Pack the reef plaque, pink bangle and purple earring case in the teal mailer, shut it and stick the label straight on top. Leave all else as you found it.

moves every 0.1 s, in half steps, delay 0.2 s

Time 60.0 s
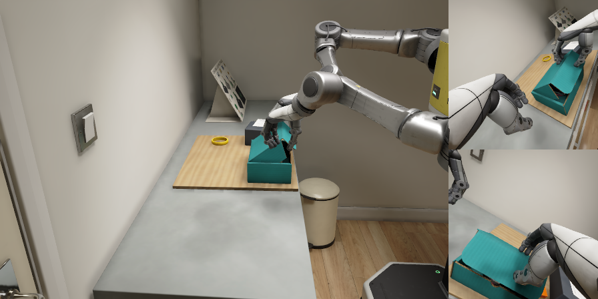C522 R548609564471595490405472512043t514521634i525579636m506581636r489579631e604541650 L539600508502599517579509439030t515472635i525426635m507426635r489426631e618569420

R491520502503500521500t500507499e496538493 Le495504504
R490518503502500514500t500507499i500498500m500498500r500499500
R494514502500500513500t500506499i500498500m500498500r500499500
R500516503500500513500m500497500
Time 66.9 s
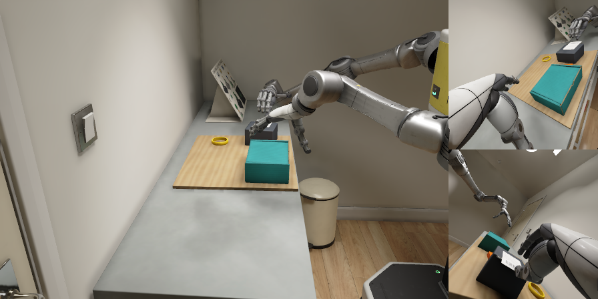C522 R541620652478567429477425437023t515531634i525570636m506571635r489571631e632581680 L539600508502599517579509439104t506532623i527360620m505343618r485359619e618569420

R505498496
hold
hold
hold
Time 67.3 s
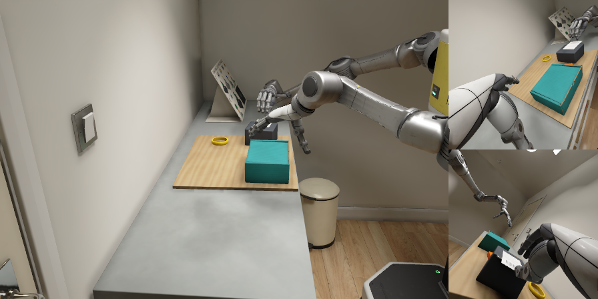C522 R541620652478567429477426437023t515531634i525570636m506571635r489571631e633580680 L539600508502599517579509439104t506532623i527360620m505343618r485359619e618569420

R505510496
R503522495
R502528490
R501522486
R501510483
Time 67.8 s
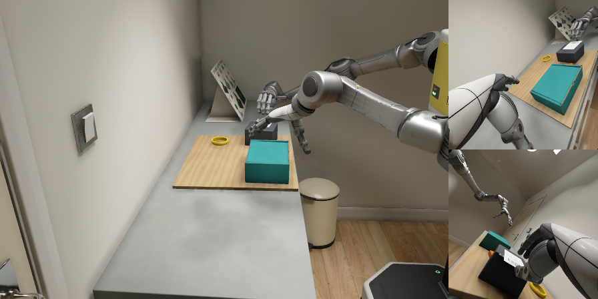C522 R541623651478567429477426437023t515531634i525570636m506571635r489571631e632583678 L539600508502599517579509439104t506532623i527360620m505343618r485359619e618569420

R500500482
R501496489
hold
R503496497
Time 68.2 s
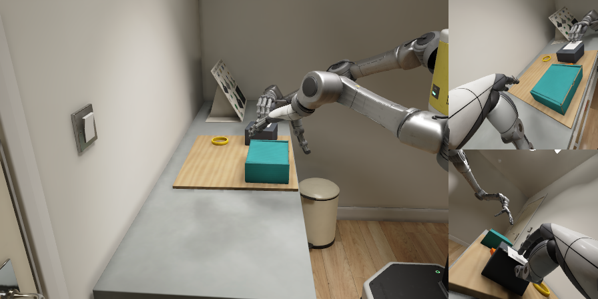C522 R541625648478567429477426437023t515531634i525570636m507571635r489571631e631584677 L539600508502599517579509439104t506532623i527360620m505343618r485359619e618569420

hold
Rt500500501i500498500m500498500r500498500
Rt501504501i500495500m500495500r500495500
R503498497i500494500r500495500
Rt501506500i500494500m500495500r500495500
Rt501506500i500494500m500495500r500495500
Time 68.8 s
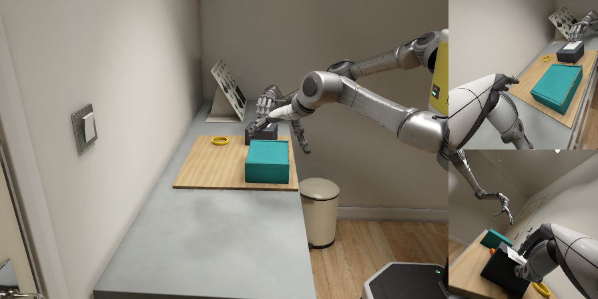C522 R540625648478567429477426437021t515531635i525568636m506569635r489569631e631584677 L539600508502599517579509439104t506532623i527360620m505343618r485359619e618569420

Rt501505500i500494500m500495500r500495500
Rt501505500i500494500m500495500r500494500
Rt501505500i500494500m500495500r500494500
R505498496t501506500i500499499m500495500r500495500
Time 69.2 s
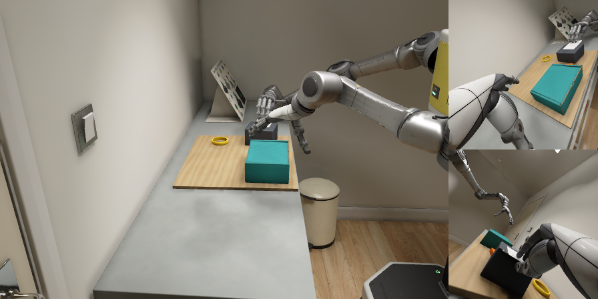C522 R540625648478567429477426437007t517539635i525560636m506562635r489562632e631584677 L539600508502599517579509439104t506532623i527360620m505343618r485359619e618569420

Rt501504499i500496498m500499499r500496500
R503500495t501508497i499493497m500498498r500495500
Rt501510496m500497498r500498499
Rr500497499
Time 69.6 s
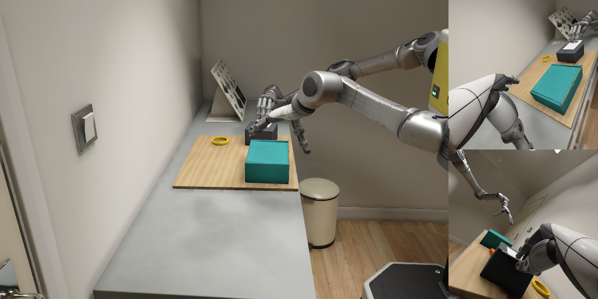C522 R540625648478567429477425437004t517539636i525559636m507560636r489557632e631584677 L539600508502599517579509439104t506532623i527360620m505343618r485359619e618569420

Rt501510497r500497498
R503500497t501509497i498493498
R503488497t501510497
R503474497t501511496i498492497
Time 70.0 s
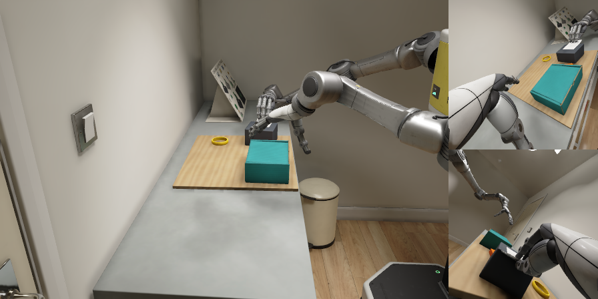C522 R540625648477566429477425438001t517541634i525557636m507559635r489556632e631584677 L539600508502599517579509439104t506532623i527360620m505343618r485359619e618569420

R504456499t501511496m500498499e506466519
R506440500t500510497
R505424503t500509498i499494498m499497499
R505420496500504500500t500508497m499496498
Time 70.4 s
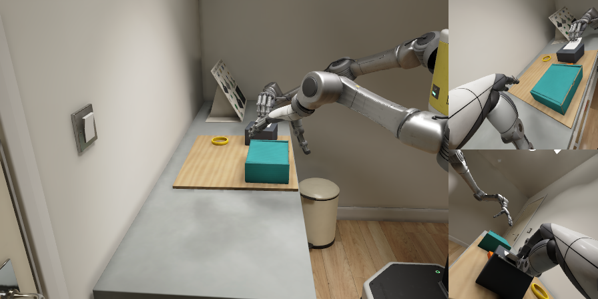C522 R540620647478567429477426437000t518544633i525555635m507558635r489554631e633580680 L539601508502599517579509439104t506532623i527360620m505343618r485359619e618569420

R504434462500518500500t500508497e549478542
R504456425500534500500t499508497e576502548
R505472395498546501500t499508497
R505484374498556501500t499509497
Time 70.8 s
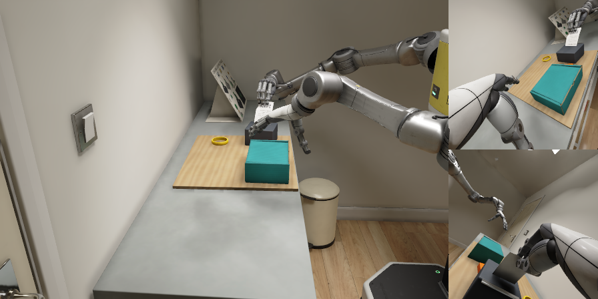C522 R540606645475567431473426438000t517544634i525555636m506558635r489553630e639571688 L539600508502599517579509439104t506532623i527360620m505343618r485359619e618569420

R506498360498560501500t499508497
R505502356500562503500t499508497
R504502357500564503500t499508497
R502500361500564500500t499508497e477682372
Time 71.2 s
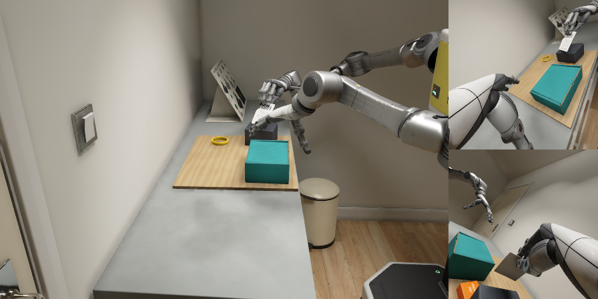C522 R539603621451567444453426452000t517544634i525555636m506558635r489553630e654579693 L539600508502599517579509439104t506532623i527360620m505343618r485359619e618569420

R502500361498564501500t499508497e455664333
R500498358500564503500t498508497e440638301
R500500355500564503500t498508498e438610274
R500500358500562500500t498509497e440570270
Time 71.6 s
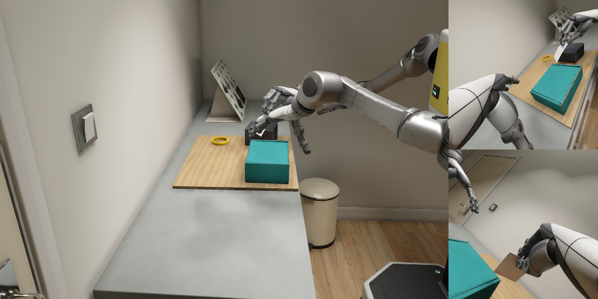C522 R538603594432568471437426476000t517544634i525555636m506558635r489553630e651613671 L539600508502599517579509439104t506532623i527360620m505343618r485359619e617569420

R500500371500554500500t498509497e434520312
R502500398500542500500t498508497e433482376
R502498438501528502500t498508497e447472432
R502498475t498508497e471482469
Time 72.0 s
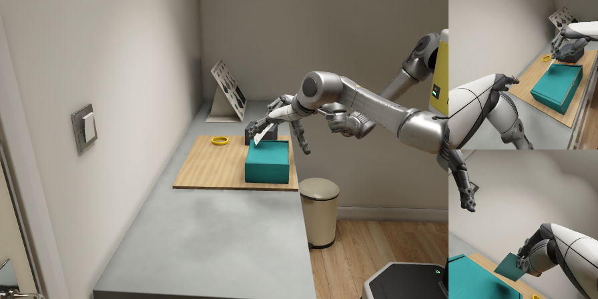C522 R537603567426567501433426505000t517544634i525555636m506558635r489553630e638629628 L539601508502599517579509439104t506532623i527360620m505343618r485359619e617569420

R503498495t497508497
Rt497508497
Rt497508497i499495498m500496498
Rt497508498
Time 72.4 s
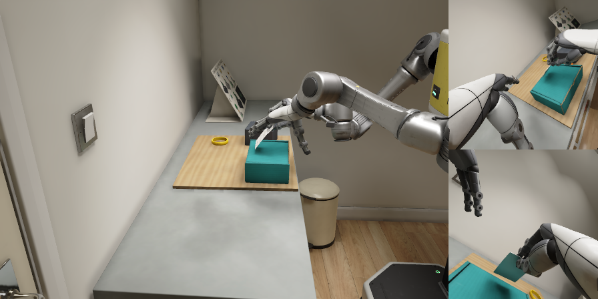C522 R537603559426567511435426513000t517543634i525555636m506557635r489553630e631625619 L539601508502599517579509439104t506532623i527360620m505343618r485359619e617569421

Rt497508497
R501498504t497508497
R502498506t497508497
Rt497508497
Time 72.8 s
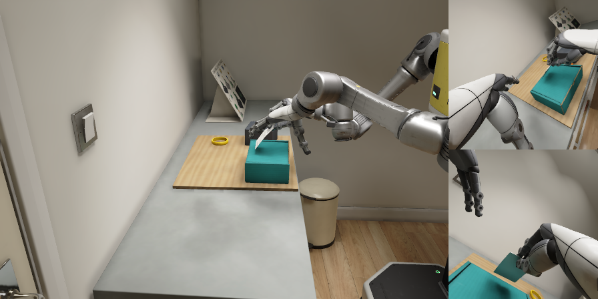C522 R537603558426567511434426513000t517543634i525555636m506557634r489553630e631625619 L539600508502599517579509439104t506532623i527360620m505343618r485359619e617569420

Rt496508498
Rt496508498
R501500502t496508497
R495512504496500501500t496508497
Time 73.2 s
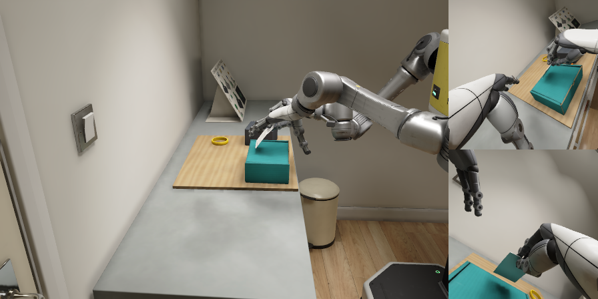C522 R537603559426567511434426513000t517543634i525555636m506557634r489553630e631625620 L539600508502599517579509439104t506532623i527360620m505343618r485359619e617569420

R492524507490500501500t496508497
R500528506t496508497
R507524502t496508497
R513518500t496508497
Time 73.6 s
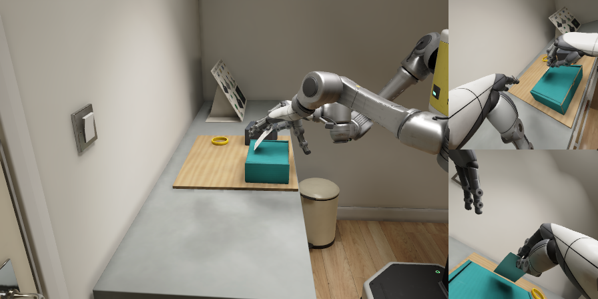C522 R536607559426567508434426516000t517543634i525555636m506557634r489553630e633627620 L539600508502599517579509439104t506532623i527360620m505343618r485359619e617569420

R518518500t496508497 L501500504497502500500
R520518499t496508497 L495514522490520498500
R518518500t496508497e510506505 L489530546480538498500
R514520501t496508497m500496498e508504503 L484544564473552499500
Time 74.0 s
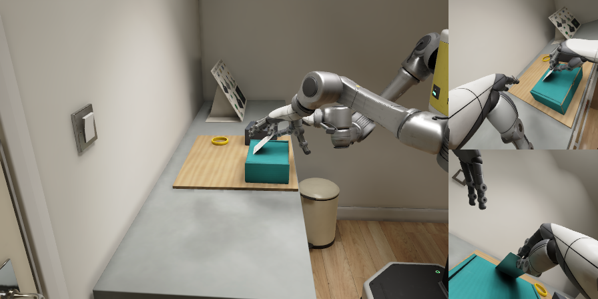C522 R538611559426567508435426516000t517543634i525555636m506557634r489553630e635629620 L539601508502599516579509439104t506532623i527360620m505343618r485359619e617569421

R513520502t496508497e510506502 L483550572472558501500
R513522500t496508497e511508501 L491554576476548502500
R513520500t496508497e510506502 L500554577484532503500
R513520500t496508497e510506502 L507550570491516502500
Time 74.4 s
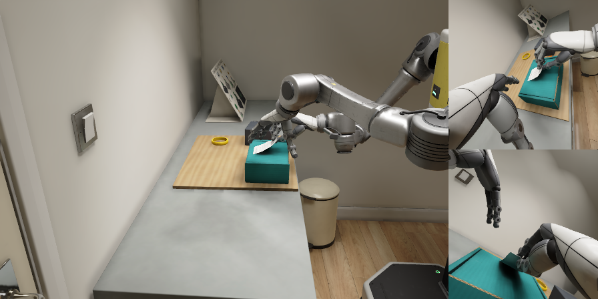C522 R540615559426567508435426516000t517543634i525555636m507557634r489553630e638630621 L535609519505600498553495416104t506532623i527360620m505343618r485359619e604570434

R511520501t496508497e508506501 L510544560
Rt496508497e506504500 L510542542
R503504500t496508497 L507538523
Rt496508497 L505534509
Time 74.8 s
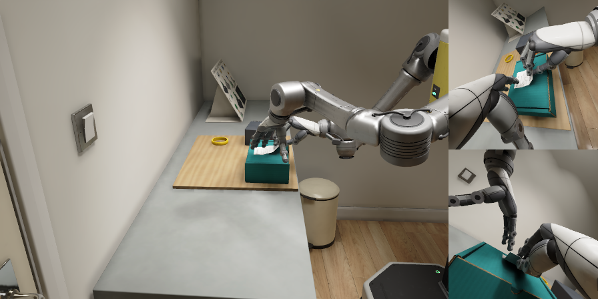C522 R543620558426567508435426516000t517543634i525555636m507557634r489553630e641632622 L536620533504599489540489409104t506532623i527360620m505343618r485359619e597575447

R503498500t496509497 L506530500
Rt497509497 L506524498m500502501
Rt497509497 Lm500504503r500501500
Rt497509497 Li501504503m501507506r500504502
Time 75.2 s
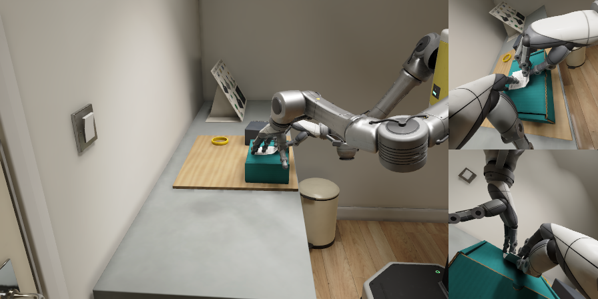C522 R543621558426567508435426516000t517543634i525555636m507557634r489553630e641632622 L536627535502600492541492409104t506532623i527358618m505341616r484357618e599580447

Rt497509497i499496498 Li502506505m501508508r500505503
Rt497509497 Li502507506m501509509r500506504
Rt497508497 L504514499i503508506m501510509
R500498503t496508498 Li503506504m501510508r500504503
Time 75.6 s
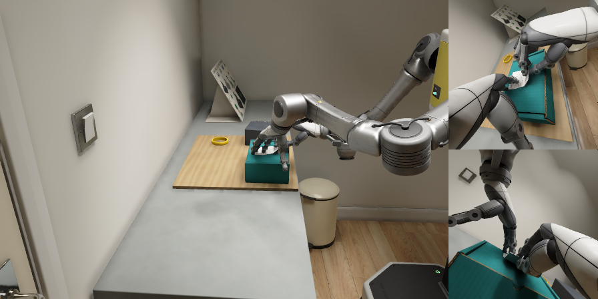C522 R543621558426567508435426516000t517543634i525555635m507557634r489553630e641632622 L536627535501600493541494409104t506532623i527359619m505342617r484359618e599580447

Rt496508498 Li503502501m500510507r500502502
Rt496508497 Li503495495m500508505r500499501
Rt496508497 Li502493494m499505503r500497499
Rt496508497 L506516498i501493495r500496497
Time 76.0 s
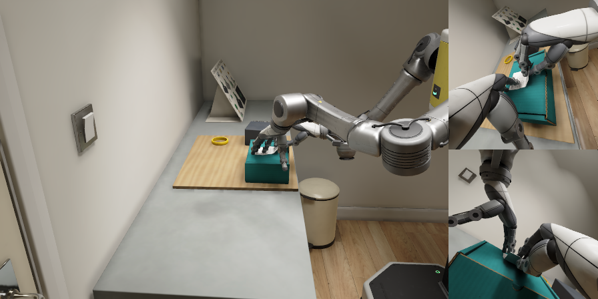C522 R543621558426567508435426516000t517543634i525555635m507557634r489553630e641632622 L536627536500600494541495409104t506532623i528362621m506344620r484361621e599580447

Rt496508497i499496499 Li500493494m498505504r500496497
Rt500499500i500503500m500503500r500503500 Li500494494m498507505r500498497
Rt500499500m499503500 Li499500500m498508507r500499498
Rt500501500i500503500 Li499505504m499510509
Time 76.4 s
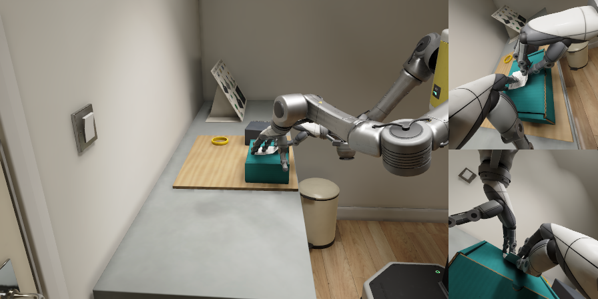C522 R543621558426567508435426516000t517543634i525555635m507557634r489553630e641632622 L536628535501600493541494409104t506532623i528354615m505342617r484356617e599580447

Rt500501500i500503500m500503500r500503500 Li499507506m500508508r501504502
Lr501507505
Ri499503500m501503500r500503500 Li499508506m501509509r500504503
Ri500503500m500503500r500503500 Li499509507m502510509r500503504
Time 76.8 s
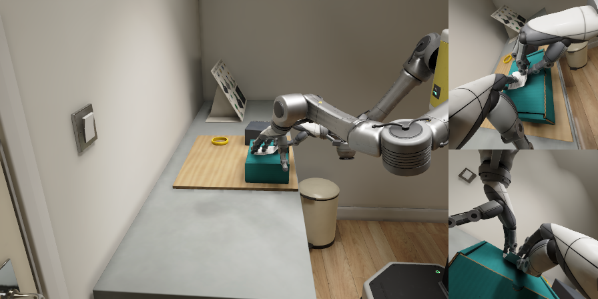C522 R543621558426567508435426516000t517543634i525559635m506560634r489556630e641632622 L536628536501600493540494409104t506532623i527356617m504342617r484356616e599580447

Li500508506m502511509r500504504
Ri500502500m500503500r500503500 Li500508506m502509506r500504504
Ri500503500 Li501507505m502505503r499502502
Ri500503500m500503499r500502500 Li501506504m502503501r499501501
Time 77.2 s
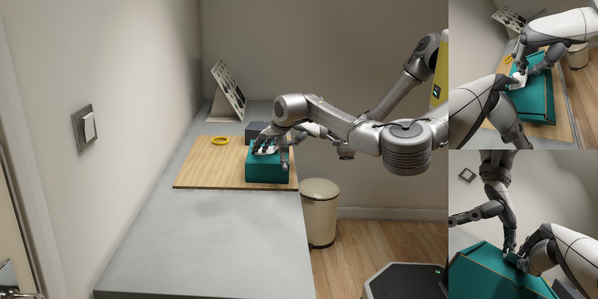C522 R543621558426567508435426516003t517544634i525562635m506564634r489560630e641632622 L536627536500600494541494409104t506532623i527360620m505343620r485360620e599580447

Ri501504501m500503500r500502500 Li501501500r499499499
Ri501505501m500503500r500502500 Li502494495r499497496
R501498502498502494500m500504501r500503500 Li502493495m501502502r498495494
R500496503494502481500r500503500 Li502494494r498495494
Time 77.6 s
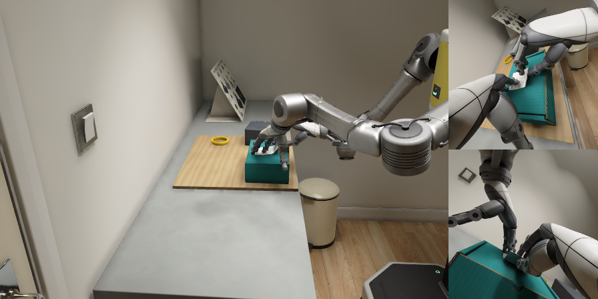C522 R543621558426567508435426516007t517543634i525566635m506567634r489563630e641632622 L536627536500600494541494409104t506532623i527361621m506344618r485360620e599580447

R501494504492500470500i500501500r500503500e480488486 Li501494494m499505505r499499498
R503494503493500467500r500504500e466476497 Li500501501m499507508r501502503
R503494503493500467500r500504501e457468502 Li499506505m498507507r501504504
R501494502491500465500r500504501e456466504 Lm497509509r501503504
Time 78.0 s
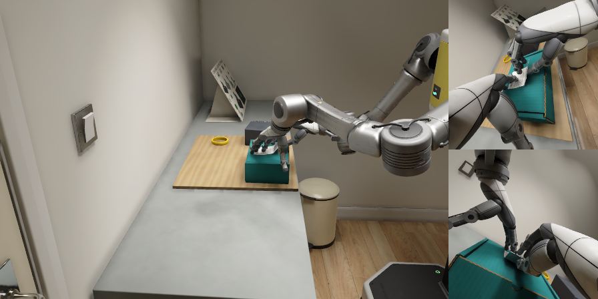C522 R543621558435576506426435519010t517544634i526570636m506571634r489566630e639631620 L536628535501600493541493409104t506532623i529354614m506340615r483355614e599580447

R501494502491500465500t500499500r500504501e454464505 Li498506505m497512510r502506505
R503494503491500465500r500503500e456462507 Li498507506m497513510r503507506
R504494502493500474500r500503500e466468506 Lm498510508r503507506
R507494502497500487500 Li499508506m498508506r503506504
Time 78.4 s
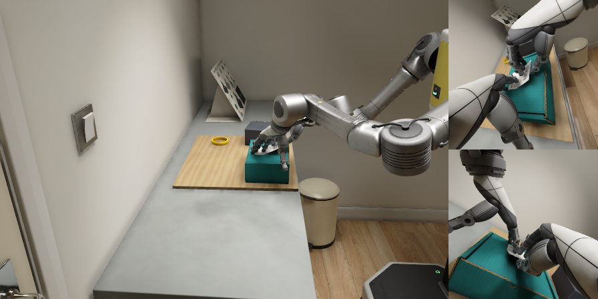C522 R544621558455589501413456522010t518545634i526570636m506571634r489571631e631625620 L536627536500600494540494409104t506532623i527358617m505342618r484358618e599580447

R508496501 Li500507505m498506503r503505502
R510496499i500501500m500501500 Li501504503m498503501r502499498
R508500501i500502500 Li502499499m499502501r502497496
R510500499i500503500m500502501 Li504494495m499501501r501497496
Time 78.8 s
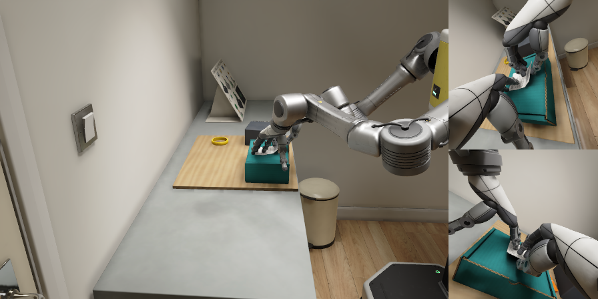C522 R545620558466594498408467523011t517544634i526570636m506571635r489574631e627621621 L536627536500600494540494409104t506532623i526361621m505345619r485361621e599580447

R513500500 L503514497490500495500i505494494m500502502r500498497
R517498501 Li505494494m500503504r498499500
R525494505 Li503494494m499506507r497504505
R535488510 Li501494494r496506506
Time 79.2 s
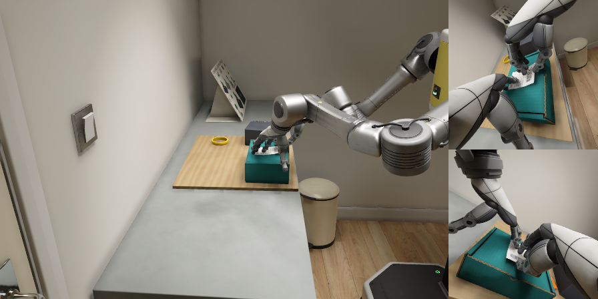C522 R547620558466594498408467523013t517543634i526573636m506573635r489574631e627622621 L536628535501600493540494409104t506532623i529356616m505341616r486357616e599580447

R539480527 Lm499511510r496506506
R537472552499498498500 Li500497497m499512510r497508507
R524468577499494498500 Lm500511508r499508506
R507466594497488497500 Lm501507505r500507504
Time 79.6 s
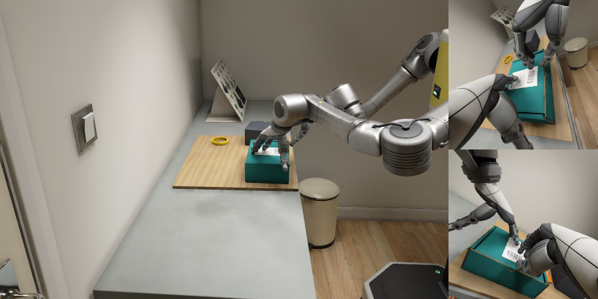C522 R554618560466594498409467523014t517543634i526573636m506573635r489574631e630624623 L536627536500600494540494409104t506532623i531352613m504342618r483358619e599580447

R493464606496482495500 Lm502504502r502499499
R484464611495476494500 Lm503503501r503495495
R479466610493474492500 Lm503504502r503494494
R476466610493474492500 L504512499m502505504r502494493
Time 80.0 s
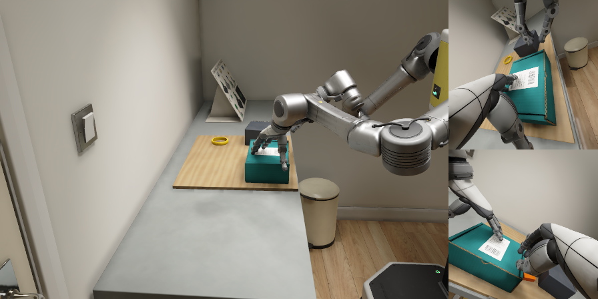C522 R556611578468594493406469516014t517543634i526573636m506573635r489574631e634623638 L536627536500600494540494408104t506532623i531350610m505343619r484360620e599580447

R481468598495478494500 Lm501508507r501498497
R487474574496484498500 Lm500507508r499503502
R492484546497490500500 Lm499506507r498505505
R496494520 Lm498506507r498505505
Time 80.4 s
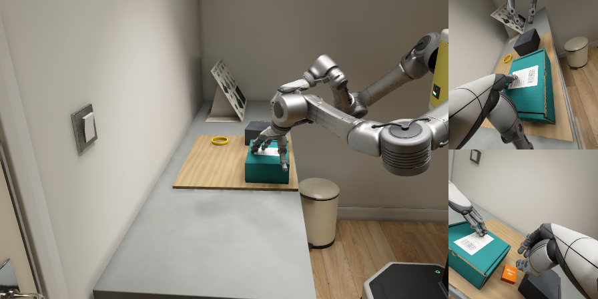C522 R552605599475596484403475500014t517543634i526573636m506573635r489574631e639616657 L536628535500600493541493409104t506532623i531350610m506341616r486353613e599580447

Lm498509508
Lm498511509r499504503
Lm499512510r500505504
Lm500512509r500506505
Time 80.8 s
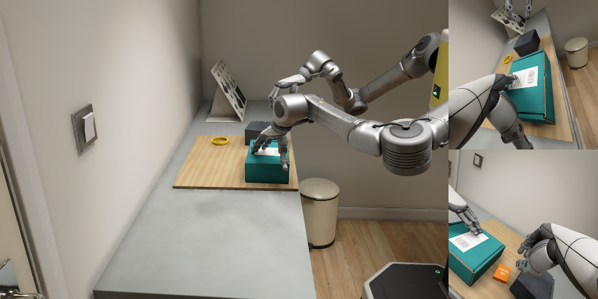C522 R551602605476595482403475496014t517543634i526573636m506573635r489574631e641614662 L536627536500600493540494409104t506532623i531350610m505342618r484357618e599580447

Lm501510508r501506505
R502502499 Lm502508505
Lm502506504r501504503
Lr501503501
Lm502506504r500500499
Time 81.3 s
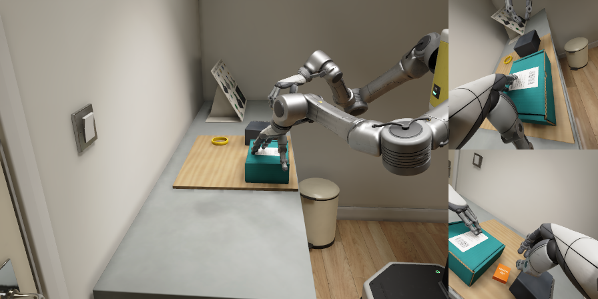C522 R551603605476595482403475496014t517543634i526573636m506573635r489574631e641614662 L536627536500600494540494409104t506532623i531350610m505344619r484360620e599580447

R500498500 Lm502506505r500499497
Li499499499m501507506r499500499
Li497509508m501508508r499501500
Li497510509m500507507r498503503
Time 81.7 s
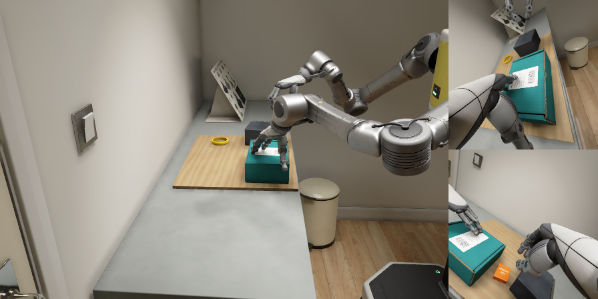C522 R551603605476595482403475496014t517543634i526573636m506573635r489574631e641614662 L536628536500600493540494409104t506532623i531349610m506342617r485358617e599580447

Lm500507507r498504505
Li498505504m499509508r499506506
Li498507506m500509509r500506506
Li497508506m500510508r501506505
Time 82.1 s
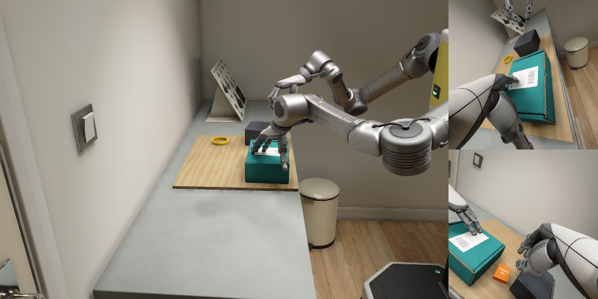C522 R551603605476595482403475496014t517543634i526573636m506573635r489574631e641614662 L536627536500600493540494409104t506532623i528357618m505342618r484359619e599580447

Li498509506r502505503
Lm501503502r502498497
Li500504503m502501500r503494494
Li501502502m502499498r503494494
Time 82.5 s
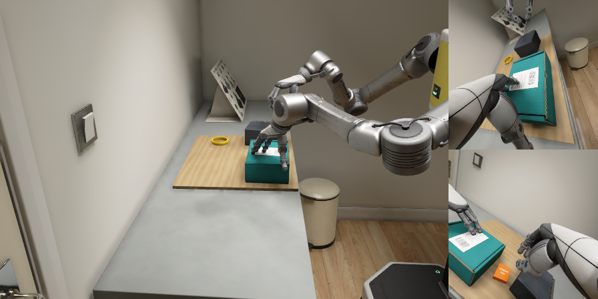C522 R551603605476595482403475496014t517543634i526573636m506573635r489574631e641614662 L536627536499600494540495409104t506532623i526362621m505345620r484361622e599580447

Li501502501m502499497r501496495
Li502501500m502501499r499502501
Rt498489501i499495500m500495500r500495500 L504510499i502496497m501503502r498503503
Rt498486501i499499500m500499500r500498500 L504492499490498495500i503494494m500504505r498503504
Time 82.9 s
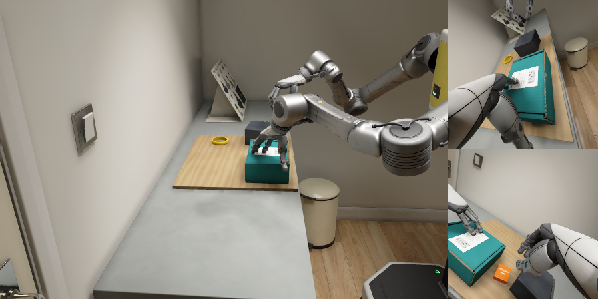C522 R551603605476595482403475496014t517543634i526573636m506573635r489574631e641614662 L536627536501600494540494409104t506532623i527359619m506342616r486355615e599580447

Rt497485500i500503499m500503499r500503500 L507474505490492495500i503494494m498506507r499502502
Rt498488500i500509500m500509500r500508500 L512472526493468495500i502494494m497506507r499503503
Rt498489500i500511500m500511500r500511500 L522482550497442497500i499499499r500501501
R504498499500500500500t498489500i500511500m500511500r500511500 L530492569502422499500i498501501m500498498
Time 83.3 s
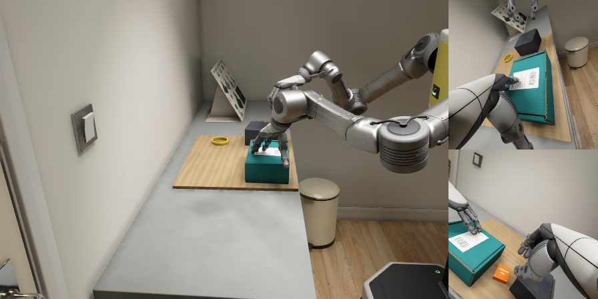C522 R550603605476595482403475496029t515529634i525573635m506573635r489574631e641614662 L537625536503600491545490411104t506532623i530356617m505346621r484359619e598579447

Rt498489500i500511500m500511500r500511500 L534494576502412499500i498503502m501496496
Rt498489500i500511500m500511500r500511500 L532494578503412500500i499502501
Rt498489499i500511499m500511500r500511500 L529496570501420502500
Rt499491499m500508500r500508500 L523504551501440502500i500497498
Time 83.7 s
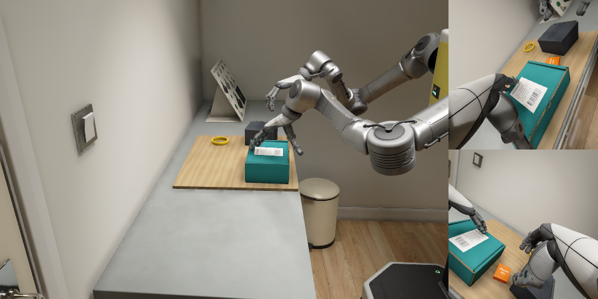C522 R551603605476595482403475496057t513515634i525588636m506588635r489588631e641614662 L543623550509599495585490449104t506532623i527360620m505345620r484359620e596585457

R503498500i500504500 L516514531500462500500
L510526512500482500500i500497497
L508526501i500500499
L503500497
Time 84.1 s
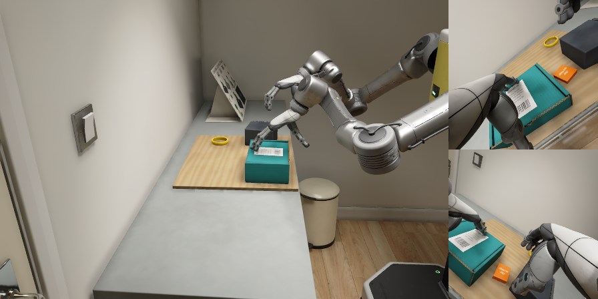C522 R551603606476595482403475496076t511505633i525597635m507597635r489598632e641614662 L547626560510600500599490486104t506532623i527360620m505344619r484359620e594593473

L503480497i501493494m501501501r500501500
L517480496i501493494e495488494
L534494494i501494495
L532518494i500501500
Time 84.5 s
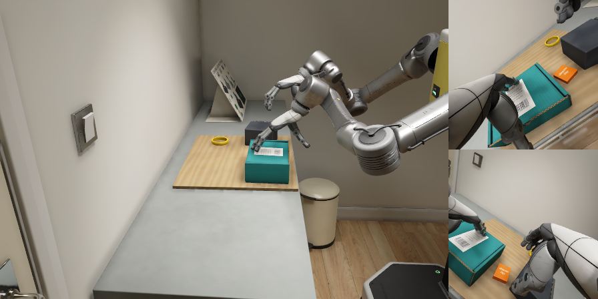C522 R550603606476595482403475496077t511504633i525597636m507597635r489598632e641614662 L548624560509600500599491486104t506532623i528357618m506344619r485359619e594592473

L517528496i500502501m499500500
L504504499
L502480499i500496496
L516480497i500493494m499503502r500500501
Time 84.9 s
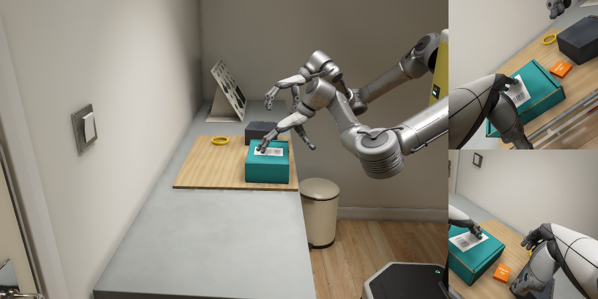C522 R551603605476595482403475496077t511504633i525597636m507597635r489598632e641614662 L552626560508600500599492486104t506532623i527361620m506342618r485359619e596594471

L534494494i500494495m500501500
L534518494i500499499
L519528497i500502501m500499499
L503504500m500499500
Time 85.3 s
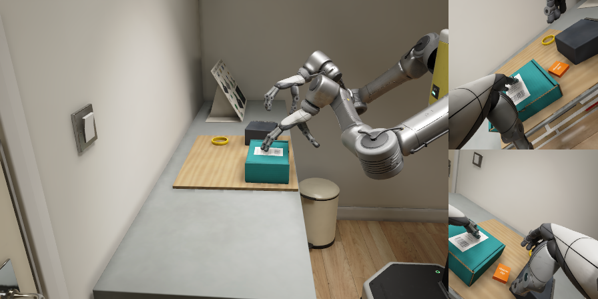C522 R550603605476595482403475496077t511504633i525597636m507597635r489598632e641614662 L556625559509600500599491486104t506532623i527357618m505345619r485359619e596594471

L502480499i501496497r500501500
L516480497i501493494m501501502e493488498
L534494494i501496496
L532516494i500501501m501500500
